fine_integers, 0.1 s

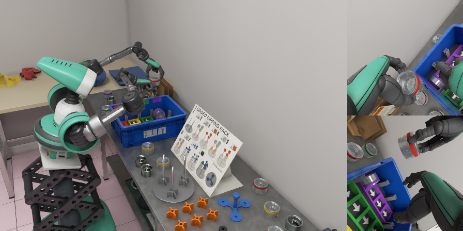R 555 79 209, 31 -36 -88, 93 32 20, 74, tips 15 3 124, 24 91 125, 7 91 125, -10 40 66, -21 39 59. L 632 187 273, -2 2 -100, -95 32 3, 60, tips 16 -10 125, 24 -83 125, 6 -85 126, -10 -43 56, -22 -41 51. Base. Camera -84 -1572 1059, 38 79 -49, 90 -43 1
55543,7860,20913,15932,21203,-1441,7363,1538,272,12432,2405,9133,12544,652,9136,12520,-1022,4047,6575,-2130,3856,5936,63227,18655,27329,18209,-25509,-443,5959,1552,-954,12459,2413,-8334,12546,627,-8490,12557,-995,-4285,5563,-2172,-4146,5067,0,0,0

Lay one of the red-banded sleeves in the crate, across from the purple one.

52443,7032,22376,13434,20724,-2539,7372,1547,322,12430,2402,9151,12543,648,9154,12521,-1028,4023,6593,-2098,3858,5945,64021,12502,28549,18211,-25515,-522,4496,1647,-2961,12249,2298,-7217,12521,628,-7565,12418,-1008,-4314,5547,-2132,-4146,5063,9,4,1
